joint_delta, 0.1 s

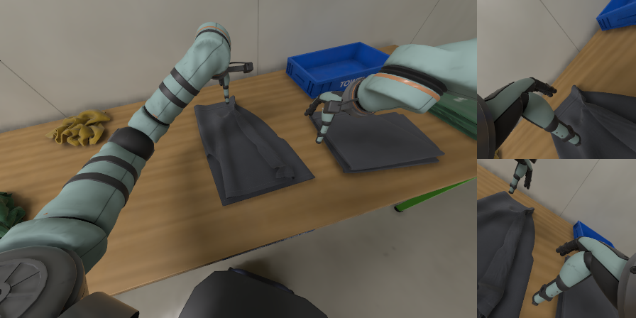R joints 138 57 -117 111 -112 39 -109, 567 -41 140, -1 21 -98, 95 29 5, 81, tips 13 -11 103, 17 87 105, 4 89 106. L joints 76 45 -27 90 71 -126 102, 680 244 139, 11 4 -99, -89 -44 -12, 81, tips 13 10 103, 18 -88 105, 4 -89 105. Torso joints 134. Base. Head 18 38. Camera 218 27 431, 55 24 -80, 30 -95 -9

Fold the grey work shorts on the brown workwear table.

R512424503490460545559500t500500500i500502499m500500500 L477495504519506496539500t500500500i500499500m500500500 T501 B500500500
